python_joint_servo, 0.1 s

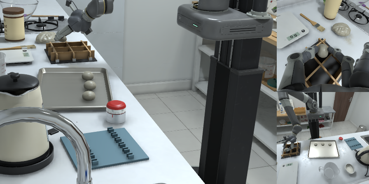R joints 63 51 33 122 48 -58 63, 548 -412 87, 47 -63 -62, -75 -65 9, 28, tips 0 -26 176, 30 125 157, 0 25 179, -30 125 157. Torso joints 875. Camera 1006 1550 643, -36 -85 -38, -93 38 4
arm.servo_j([1.105, 0.886, 0.572, 2.129, 0.840, -1.016, 1.099])
arm.gripper.move(0.028)
arm.move_thumb(0.000, -0.026, 0.176)
arm.move_index(0.030, 0.125, 0.157)
arm.move_middle(0.000, 0.025, 0.179)
arm.move_ring(-0.030, 0.125, 0.157)
torso.move(0.875)

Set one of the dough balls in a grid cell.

arm.servo_j([1.103, 0.923, 0.559, 2.110, 0.829, -1.043, 1.114])
arm.gripper.move(0.013)
arm.move_thumb(0.000, -0.025, 0.176)
arm.move_middle(0.000, 0.023, 0.178)
torso.move(0.874)
